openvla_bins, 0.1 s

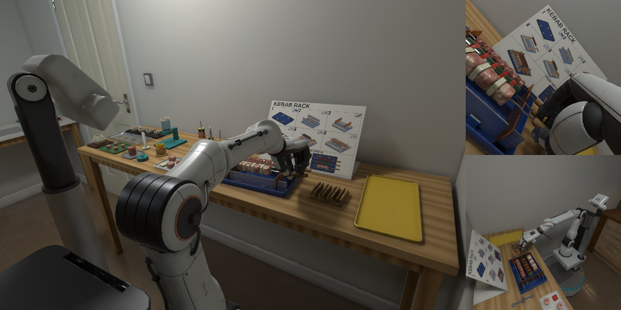R 213 68 964, 37 78 51, 40 -63 66, 8, tips 24 57 174, 32 87 180, 6 87 181, -16 67 164, -29 59 138. Base. Camera 529, -7 -92 -38

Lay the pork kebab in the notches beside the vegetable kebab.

128 131 129 128 128 128 0 128 128 128 128 128 128 128 128 128 128 128 128 128 128 128 128 128 128
